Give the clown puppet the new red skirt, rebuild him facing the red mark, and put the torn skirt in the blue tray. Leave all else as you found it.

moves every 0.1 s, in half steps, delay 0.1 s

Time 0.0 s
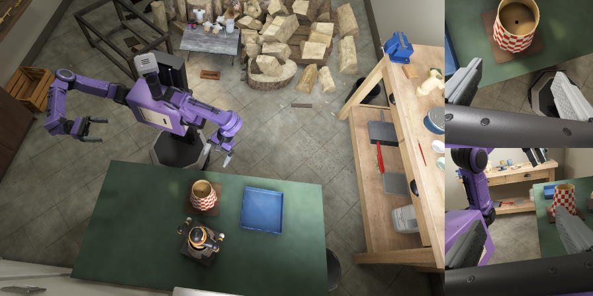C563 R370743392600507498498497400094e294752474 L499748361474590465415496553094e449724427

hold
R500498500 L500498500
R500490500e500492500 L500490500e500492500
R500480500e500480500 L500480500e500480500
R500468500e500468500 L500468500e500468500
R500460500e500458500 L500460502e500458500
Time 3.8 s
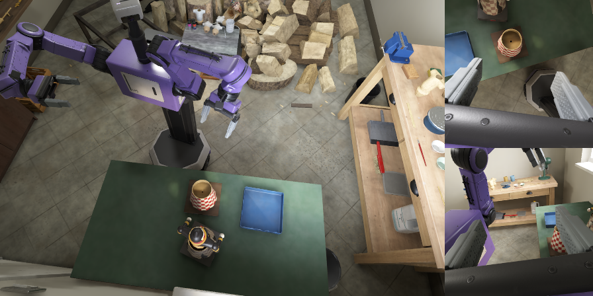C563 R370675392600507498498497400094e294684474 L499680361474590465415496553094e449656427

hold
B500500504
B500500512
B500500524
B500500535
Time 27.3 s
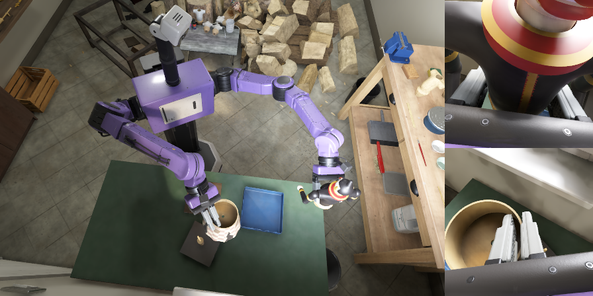C563 R507696283540565435420490441012e412668361 L602711306505553415400500494072e572704429

R630512566500470498500
R630518566500470498500
R628530565500470498500
R623540562500472498500
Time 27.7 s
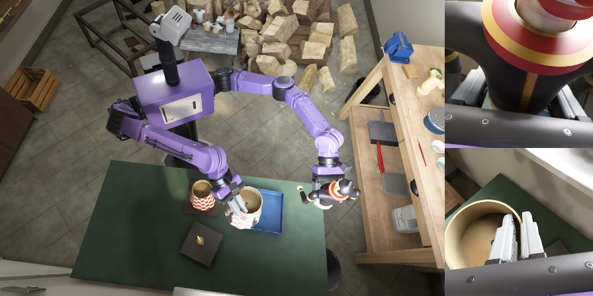C563 R527698293550564442430490429012e422672360 L602711306505553415400500494072e572704429

R616558560500472500500
R606572554500474500500
R593592549500478498500
R579606542500482498500e550550502
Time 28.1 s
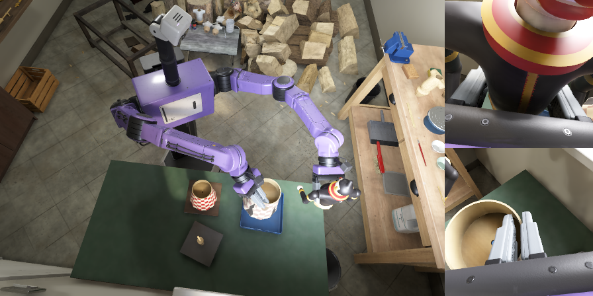C563 R546708303558565450442490419012e435680360 L602711306505553415400500494072e572704429

R562620532500486498500
R545628524500488500500
R529634515
R517638510
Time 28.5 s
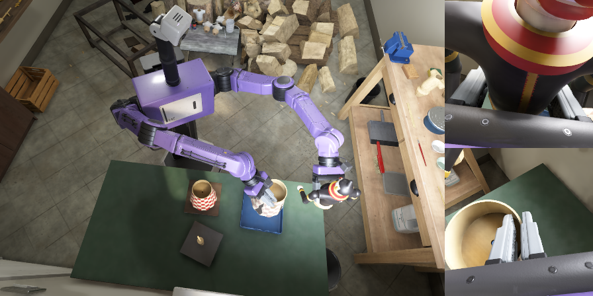C563 R557728308562564455449491415012e442689360 L603711306505553415400500494072e572704429

R506638507
R501638504
R499630502
R499618502
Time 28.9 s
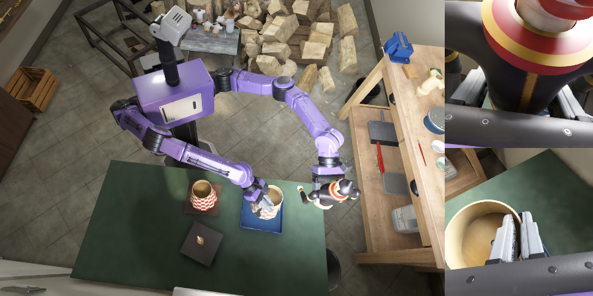C563 R559754309563564456449491414012e446699357 L602711306505553415400500494072e572704429

R498590500
R498564500
R498534500
R496514501
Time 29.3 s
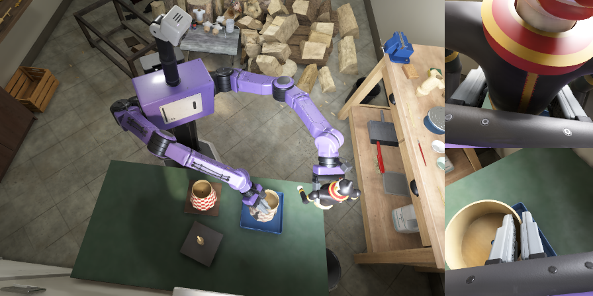C563 R559767309563564456449491414012e448704357 L603711306505553415400500494072e572704429

hold
hold
hold
hold
R498522500e500518492
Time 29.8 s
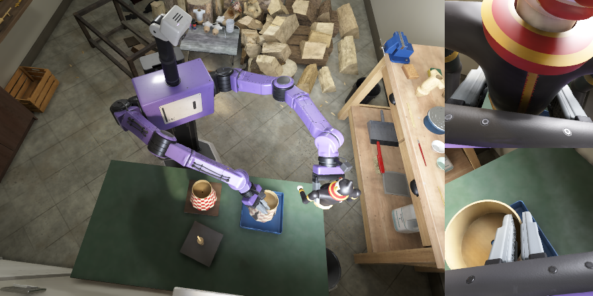C563 R558768309563564456449491414012e448704357 L602711306505553415400500494072e572704429

R498548500e503536489
R498566500e505548488
R500564500e504546493
R500552502e500540494
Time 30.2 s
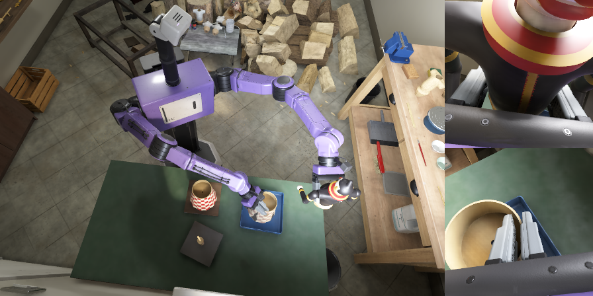C563 R558775309562564456449491414012e449709356 L602711306505553415400500494072e572704429

R499538502
R499524502
R498510500
hold
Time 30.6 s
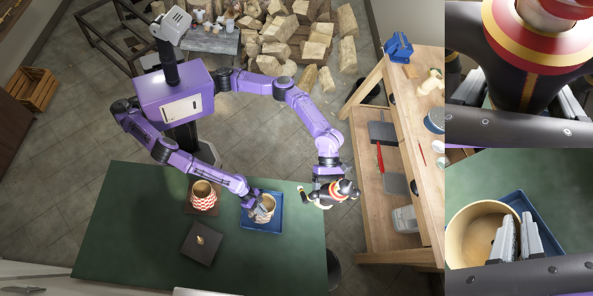C563 R558782309563564456449491414012e449715355 L602711306505553415400500494072e572704429

hold
R498498500500498500514
hold
hold
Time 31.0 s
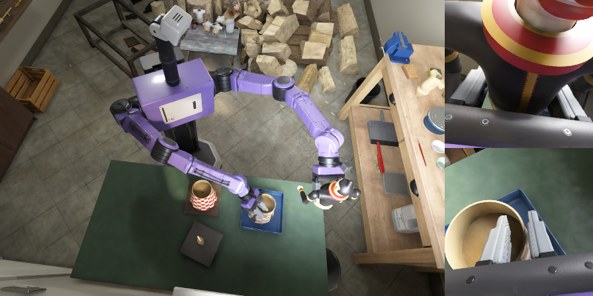C563 R558782309563564456450491414026e449715355 L602711306505553415400500494072e572704429

hold
R499496502
R495472503
R489446507
R478424510
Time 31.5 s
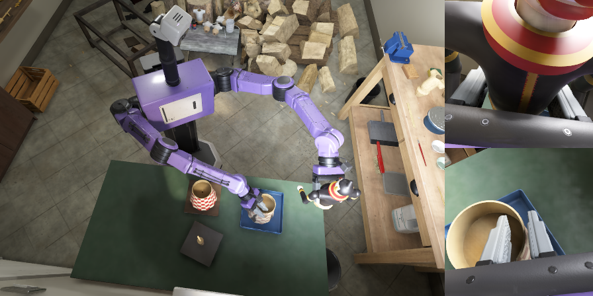C563 R558780309563564456450491414026e449714355 L603711306505553415400500494072e572704429

R462422514500498500500
R430436518500494500500
R398456521500490500500
R370478524500486500500
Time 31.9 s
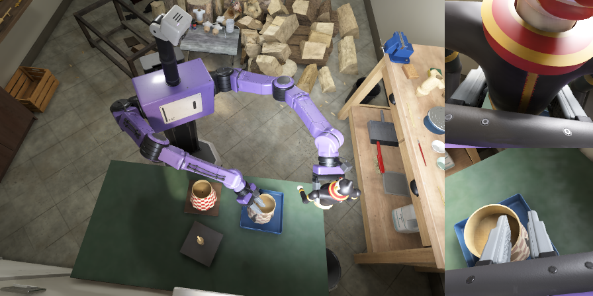C563 R551768311564564457451490413026e442702352 L603711306505553415400500494072e572704429

R358492527500484500500
R356500528500482500500
R356502528502482500500
R358502527502484500500
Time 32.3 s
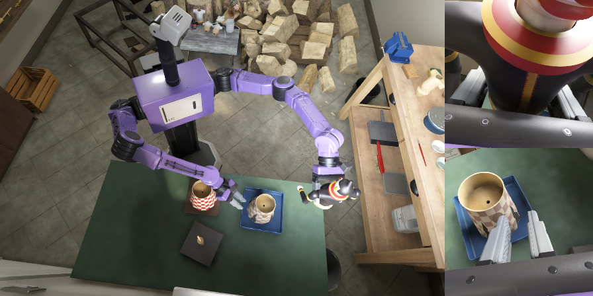C563 R528766315568564463459490409026e423688346 L602711306505553415400500494072e572704429

R358502527500484500500
R358504527500484502500
R360502527500482502500
R369502527500484502500
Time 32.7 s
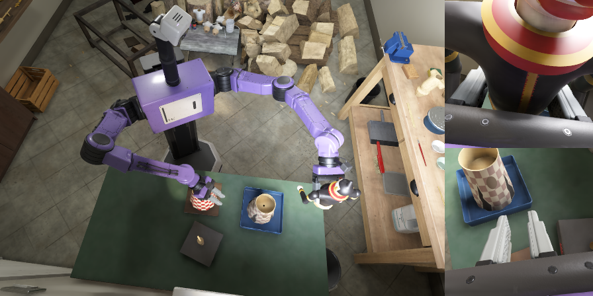C563 R502766320571564470469490406026e392686342 L602711306505553415400500494072e572704429

R381502526500486500500
R406504520500488500500
R434504515
R463504507
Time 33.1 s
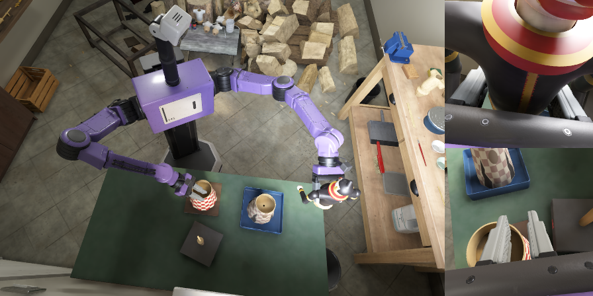C563 R485766323573563475476490404026e375686346 L602711306505553415400500494072e572704429

hold
hold
R498500500
hold
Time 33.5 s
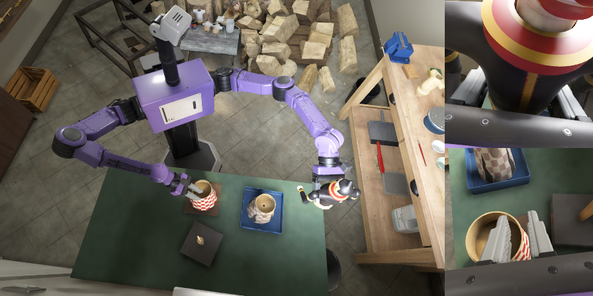C563 R483767324573564475476490403026e373686347 L602711306505553415400500494072e572704429

hold
R508522500502496500500
R518544498502494501500
R520564497
R514566497
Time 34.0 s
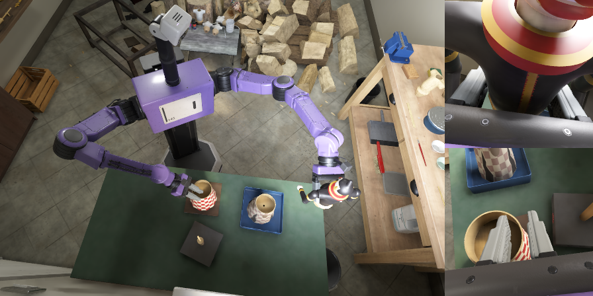C563 R484769324573564477478491403026e374688345 L602711306505553415400500494072e572704429

R506558499
R500542502
R499524502
R499510502
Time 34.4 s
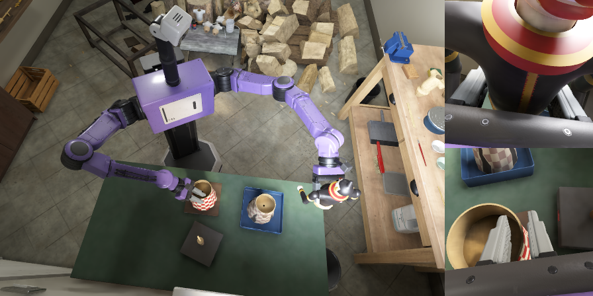C563 R486780323573565478479491403026e376697340 L602711306505553415400500494072e572704429

hold
hold
hold
R498500500500500500474
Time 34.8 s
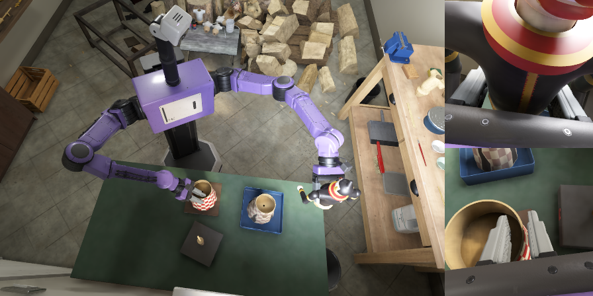C563 R486781323573564478479491403026e376699339 L602711306505553415400500494072e572704429

hold
hold
hold
hold
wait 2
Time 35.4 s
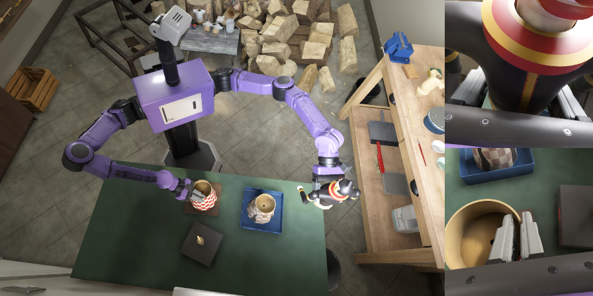C563 R486781323573564478479491403012e376699339 L602711306505553415400500494072e572704429

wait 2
Re491516498
Re476536496
Re470550495
R498496500e466554496
R498480500e476526502
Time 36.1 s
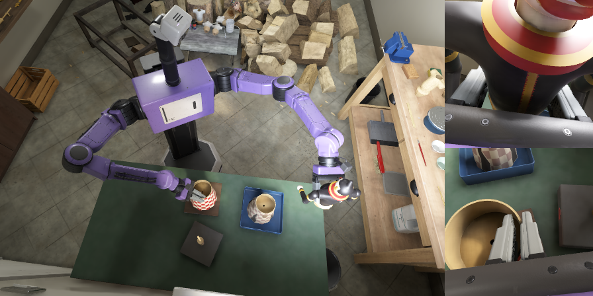C563 R486781323573565478479491403012e372705339 L602711306505553415400500494072e572704429

R500458500
R499424496500504498500
R500396492500510498500
R498376484500518500500
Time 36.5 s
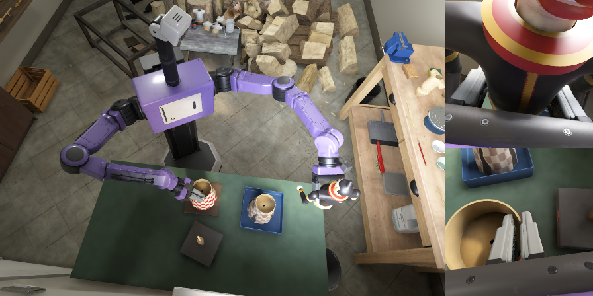C563 R486773323573564477478491403012e369701341 L602711306505553415400500494072e572704429

R496368476500524500500
R495366470500530500500
R494366468500534500500
R494366467500536500500
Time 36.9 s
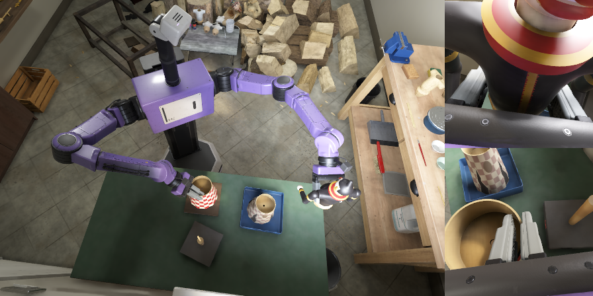C563 R486755319570564469467491406012e368692346 L602711306505553415400500494072e572704429

R491366465500536500500
R491366463500538500500
R490366461500538500500e517452529
R492368459500540500500e525452527
